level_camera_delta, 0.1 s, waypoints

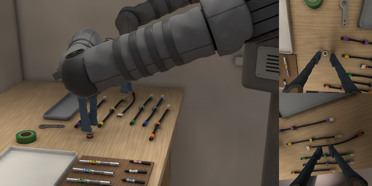R -52 438 1358, -5 100 -6, 29 7 95, 22. L -159 470 1096, 0 100 0, 28 0 96, 34. Camera 1295, 0 32 95, 100 1 0

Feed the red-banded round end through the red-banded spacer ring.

R500500500505384507500 L500500500501500500500
